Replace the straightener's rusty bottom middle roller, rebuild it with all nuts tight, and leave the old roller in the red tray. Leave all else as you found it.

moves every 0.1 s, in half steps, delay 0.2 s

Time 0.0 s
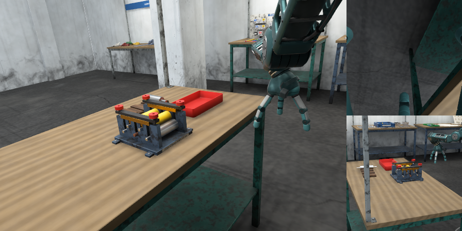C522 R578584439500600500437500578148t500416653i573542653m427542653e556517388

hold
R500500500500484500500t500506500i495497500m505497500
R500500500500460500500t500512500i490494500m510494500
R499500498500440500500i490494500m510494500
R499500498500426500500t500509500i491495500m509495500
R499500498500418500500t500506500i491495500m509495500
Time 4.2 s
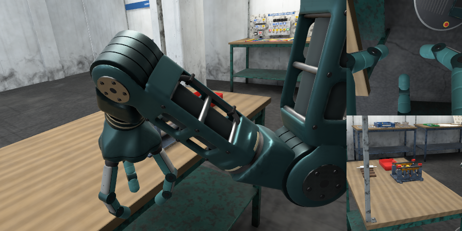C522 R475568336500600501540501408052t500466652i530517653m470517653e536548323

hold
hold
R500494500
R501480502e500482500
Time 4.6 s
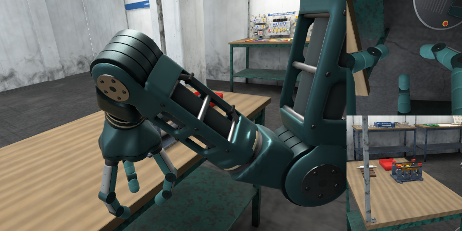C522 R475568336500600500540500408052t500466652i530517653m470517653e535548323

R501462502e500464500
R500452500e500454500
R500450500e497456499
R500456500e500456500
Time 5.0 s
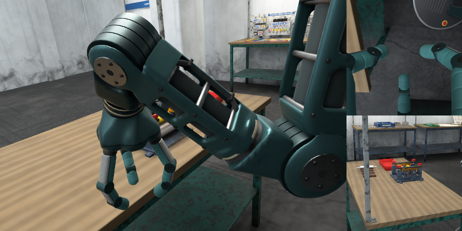C522 R475561336500600500540500408052t500466652i530517653m470517653e535542323

R498472501e507462500
R500490500
hold
hold
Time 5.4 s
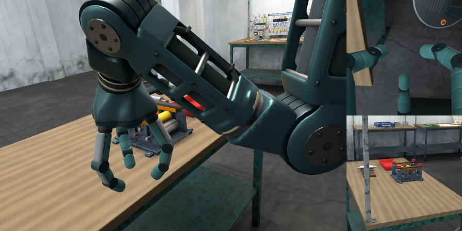C522 R475555337500600500540500408052t500466652i530517653m470517653e535536323

hold
hold
B501500498
B506500492
B515500480
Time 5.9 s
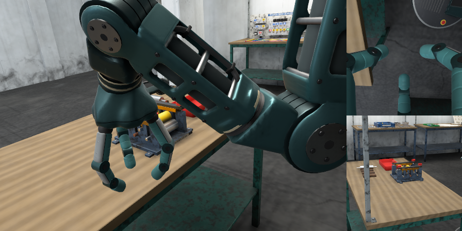C522 R475555336500600500540500408052t500466652i530517653m470517653e536535323

B524499467
R496502508 B532499455
B539498446
B546497438
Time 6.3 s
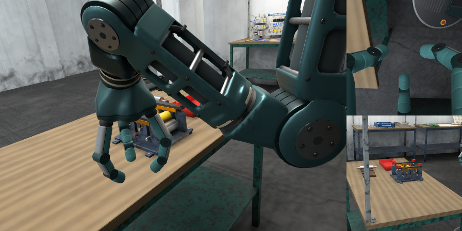C522 R474555344500600500535500406052t500466652i530517653m470517653e533535328

B552497430
R502500503 B556496426
B558496421
B560495419
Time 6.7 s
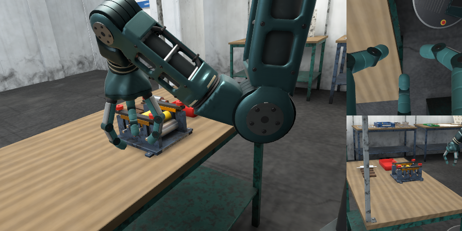C522 R470555374500600500518500402052t500466652i530517653m470517653e527535347

B560495420
B559496421
B556496425
B553496429
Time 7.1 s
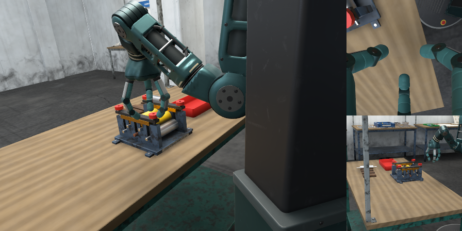C522 R476555418500600500492500400052t500466652i530517653m470517653e524535380

B548497435
B541497446
B534498455
B526498466
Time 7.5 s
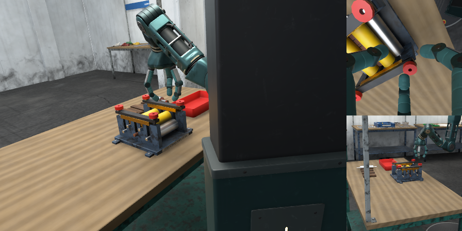C522 R489555450500600499472499404052t500466652i530517653m470517653e527535402

R498498494 B518499478
B508499489
hold
R498498494
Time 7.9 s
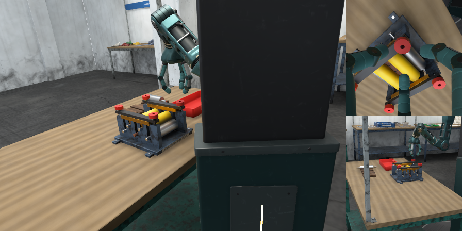C522 R496555464500600499464499407052t500466652i530517653m470517653e529535410

hold
hold
hold
hold
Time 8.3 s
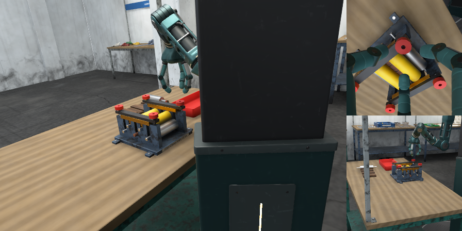C522 R496555463500600500463500407052t500466652i530517653m470517653e529535411

hold
hold
R499508498 B500500500
R498520501
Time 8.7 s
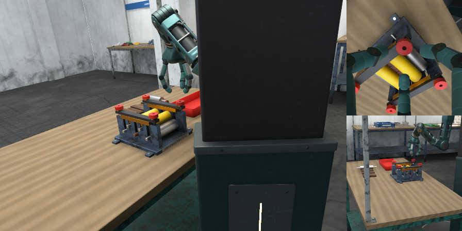C522 R496555464500600500463500407052t500466652i530517653m470517653e529535411

R499542503
R501556502
R503552501
R500538500
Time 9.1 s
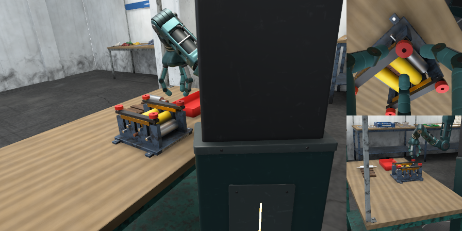C522 R496559464500600500463500407052t500466652i530517653m470517653e531535409

R499520498
hold
hold
hold
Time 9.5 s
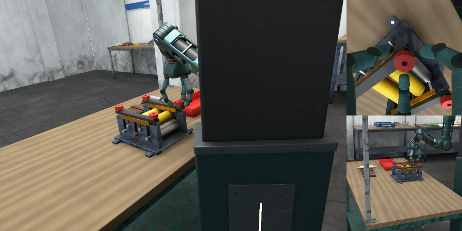C522 R496568464500600500463500407052t500466652i530517653m470517653e534536406

R477500484
R456502467
R456502462
R472500468500500500500
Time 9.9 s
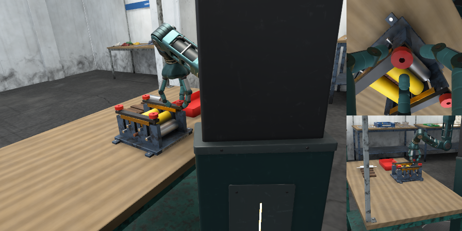C522 R493568462500600500463500407052t500466652i530517653m470517653e534536406

R494500466t500506499
R512500463t500507499
R533500466t500507499
R552502473t500506499
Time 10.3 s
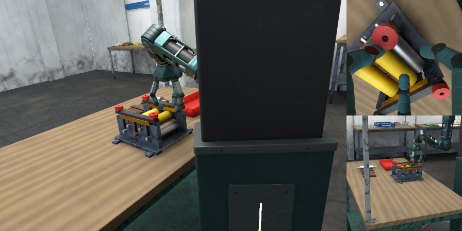C522 R488568456500600501464501407054t500462653i530517653m470517653e533536407

R560500489
R550500510t500495501
R529502526t500493502
R507502536t500493501
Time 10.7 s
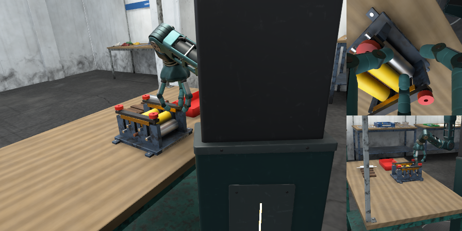C522 R495567451500600501464501407047t500473651i530517653m470517653e540536402

R484502534t500495501
R469500530t500495501
R456498520t500498501
R451500506
